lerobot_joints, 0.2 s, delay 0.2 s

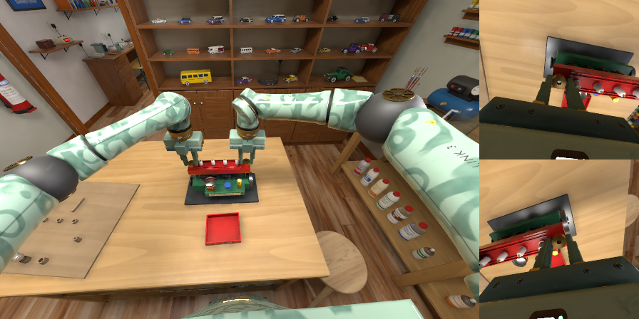R joints 97 13 -105 72 -111 93 36, 529 -57 171, -1 0 -100, -9 -100 0, 27. L joints 76 25 -71 80 113 -121 88, 534 143 171, 0 0 -100, -8 -100 0, 27. Torso joints 393. Base. Camera 128 -5 591, 69 -5 -72, -7 -100 0
{"right_j1.pos": 97.1, "right_j2.pos": 12.5, "right_j3.pos": -104.7, "right_j4.pos": 72.3, "right_j5.pos": -110.5, "right_j6.pos": 92.7, "right_j7.pos": 36.0, "right_grip.pos": 24, "left_j1.pos": 76.2, "left_j2.pos": 24.9, "left_j3.pos": -70.5, "left_j4.pos": 79.9, "left_j5.pos": 113.1, "left_j6.pos": -121.1, "left_j7.pos": 88.0, "left_grip.pos": 24, "t1.pos": 393.0, "forward.pos": 0.0, "left.pos": 0.0, "turn_left.pos": 0.0}

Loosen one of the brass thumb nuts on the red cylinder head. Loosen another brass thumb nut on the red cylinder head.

{"right_j1.pos": 99.3, "right_j2.pos": 11.8, "right_j3.pos": -108.3, "right_j4.pos": 72.1, "right_j5.pos": -106.1, "right_j6.pos": 89.6, "right_j7.pos": -15.1, "right_grip.pos": 0, "left_j1.pos": 80.7, "left_j2.pos": 26.3, "left_j3.pos": -78.0, "left_j4.pos": 80.2, "left_j5.pos": 114.5, "left_j6.pos": -114.2, "left_j7.pos": 137.0, "left_grip.pos": 0, "t1.pos": 393.1, "forward.pos": 0.1, "left.pos": 0.1, "turn_left.pos": 0.0}
